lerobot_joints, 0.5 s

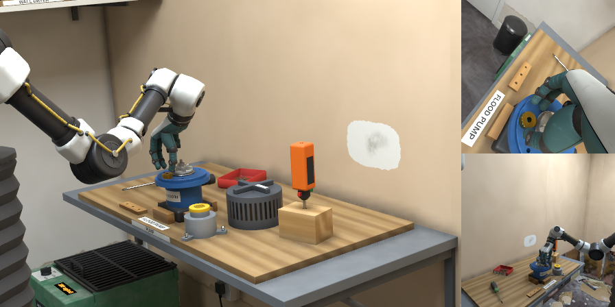R joints 30 21 89 54 -99 -52, 519 -268 165, 0 0 -100, 45 89 0, 34, tips 15 24 124, 24 73 125, 6 73 125, -10 40 65, -21 39 59. Torso joints 449. Base. Camera -1112 -1277 640, 87 44 -23, 43 -90 -7
{"j1.pos": 29.8, "j2.pos": 21.2, "j3.pos": 89.3, "j4.pos": 54.0, "j5.pos": -98.8, "j6.pos": -52.2, "grip.pos": 36, "thumb_x.pos": 15.3, "thumb_y.pos": 23.6, "thumb_z.pos": 123.6, "index_x.pos": 23.7, "index_y.pos": 73.3, "index_z.pos": 125.0, "middle_x.pos": 6.0, "middle_y.pos": 72.6, "middle_z.pos": 125.4, "ring_x.pos": -9.8, "ring_y.pos": 40.4, "ring_z.pos": 65.4, "little_x.pos": -21.3, "little_y.pos": 39.3, "little_z.pos": 59.1, "t1.pos": 449.0, "forward.pos": 0.0, "left.pos": 0.0, "turn_left.pos": 0.0}

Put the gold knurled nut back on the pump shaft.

{"j1.pos": 28.8, "j2.pos": 20.6, "j3.pos": 87.5, "j4.pos": 53.1, "j5.pos": -96.8, "j6.pos": -54.3, "grip.pos": 24, "thumb_x.pos": 15.4, "thumb_y.pos": 28.5, "thumb_z.pos": 123.9, "index_x.pos": 23.6, "index_y.pos": 66.3, "index_z.pos": 125.3, "middle_x.pos": 6.0, "middle_y.pos": 67.4, "middle_z.pos": 124.0, "ring_x.pos": -9.8, "ring_y.pos": 40.4, "ring_z.pos": 66.2, "little_x.pos": -21.5, "little_y.pos": 39.3, "little_z.pos": 59.8, "t1.pos": 449.0, "forward.pos": 0.0, "left.pos": 0.0, "turn_left.pos": 0.0}
